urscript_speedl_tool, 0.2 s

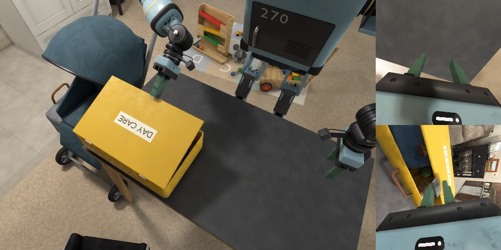R -110 614 556, -42 59 -69, -31 -81 -50, 21. L 434 655 300, -5 100 -8, 44 9 89, 60. Base. Camera 806, 0 82 57, 100 0 0

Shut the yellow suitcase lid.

speedl(in_tool([0.001, -0.086, 0.024, -0.06, 0.00, -0.01]), a=5) # right
rq_move(206) # right
speedl(in_tool([0.000, 0.000, 0.000, 0.00, 0.00, 0.00]), a=5) # left
rq_move(115) # left
set_base([0.000, 0.000, 0.00])
